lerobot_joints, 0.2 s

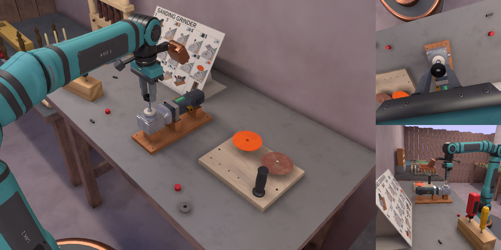R joints -48 -8 104 0 84 18, 398 381 198, 0 0 -100, -51 86 0, 35. Base. Camera 341 -538 810, 16 76 -63, 98 -20 0
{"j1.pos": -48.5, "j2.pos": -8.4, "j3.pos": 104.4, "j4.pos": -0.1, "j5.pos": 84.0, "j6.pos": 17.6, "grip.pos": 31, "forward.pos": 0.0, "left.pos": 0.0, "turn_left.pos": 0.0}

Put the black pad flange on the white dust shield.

{"j1.pos": -48.5, "j2.pos": -8.4, "j3.pos": 105.2, "j4.pos": -0.1, "j5.pos": 83.2, "j6.pos": 17.6, "grip.pos": 23, "forward.pos": -0.1, "left.pos": 0.0, "turn_left.pos": 0.0}
